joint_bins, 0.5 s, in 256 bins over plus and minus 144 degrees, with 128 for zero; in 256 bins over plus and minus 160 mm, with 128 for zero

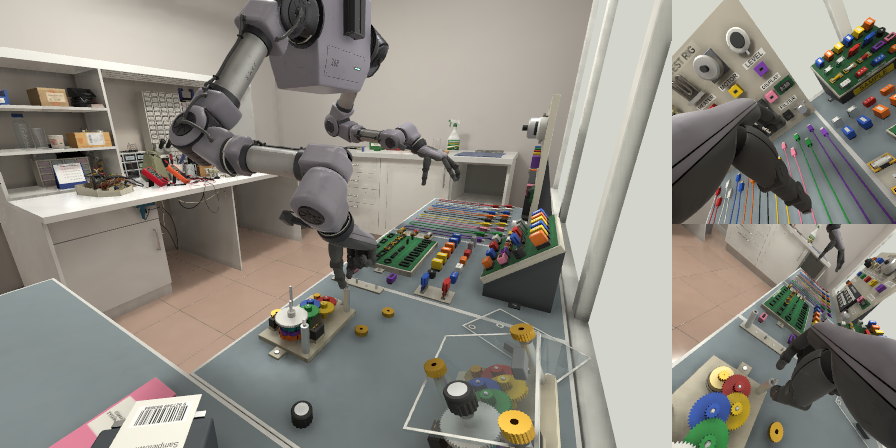R joints -16 38 105 75 -81 -86, 289 -344 89, 0 3 -100, 0 100 3, 12, tips 15 27 125, 22 66 125, 5 44 74, -11 40 66, -27 37 59. L joints -46 20 133 -4 -36 23, 290 319 189, 24 0 -97, -97 0 -24, 96, tips 15 12 123, 26 -105 124, 5 -106 125, -16 -106 122, -40 -102 103. Torso joints 575. Base. Camera 576 -824 391, -52 80 -31, 84 54 -1

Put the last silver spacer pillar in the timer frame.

119 122 141 118 128 134 15 128 133 127 128 125 128 128 127 128 128 127 128 128 129 128 128 128 128 128 128 128 255 128 128 128 128 128 128 128 128 128 128 128 128 128 128 128 128 128 128 128
